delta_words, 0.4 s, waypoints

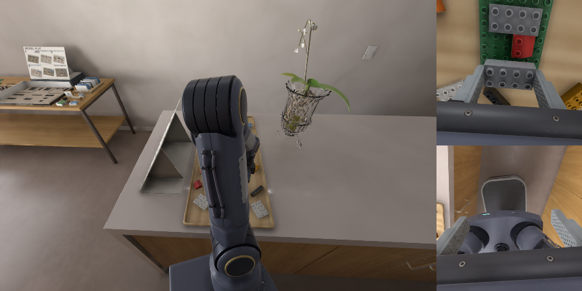R 404 232 -62, 0 100 0, 24 0 -97, 110. L 97 617 413, 0 100 0, 6 0 100, 62. Base. Head 76 44. Camera 678, 0 70 72, 100 0 0

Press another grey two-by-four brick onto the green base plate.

R right 0 tipaway 0 L right 1 down 14 tipnear 1 close 10 B500500500
